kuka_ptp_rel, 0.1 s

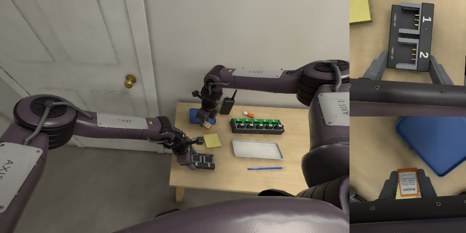R joints 90 47 -112 84 -67 1 97, 521 -291 62, 1 0 -100, 51 -86 1, 34. L joints 86 -5 -124 83 -29 10 70, 362 -178 19, -16 -44 -88, -94 35 0, 69. Torso joints 766. Base. Camera 130 -23 671, 60 -17 -78, -27 -96 0

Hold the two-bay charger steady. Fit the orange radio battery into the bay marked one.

R: PTP_REL {A1 -0.66, A2 1.67, A3 1.30, A4 3.05, A5 -0.96, A6 -1.38, A7 7.22}
R: GRIP(24.2)
L: GRIP(59.7)
